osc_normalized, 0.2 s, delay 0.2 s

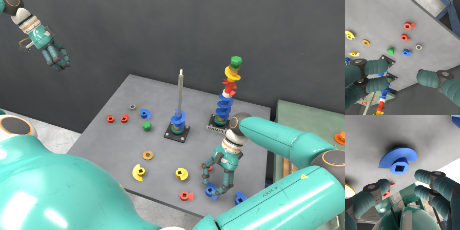R 402 -186 51, -50 4 -87, -34 -93 15, 31, tips 0 -25 146, 12 24 147, -12 23 147. L 404 419 279, 22 -45 -87, 71 69 -18, 32, tips 0 25 130, 12 -24 131, -12 -24 130. Base. Camera 16 -261 763, 59 36 -72, 55 -84 3

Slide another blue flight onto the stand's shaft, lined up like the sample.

[-0.001, 0.002, -0.051, 0.000, 0.000, 0.000, 0.50, 0.000, 0.000, 0.000, 0.000, 0.000, 0.000, 0.000, 0.000, 0.000, 0.000, 0.000, 0.000, 0.000, 0.000, 0.000, 0.48, 0.000, 0.000, 0.000, 0.000, 0.000, 0.000, 0.000, 0.000, 0.000, 0.000, 0.000, 0.000]
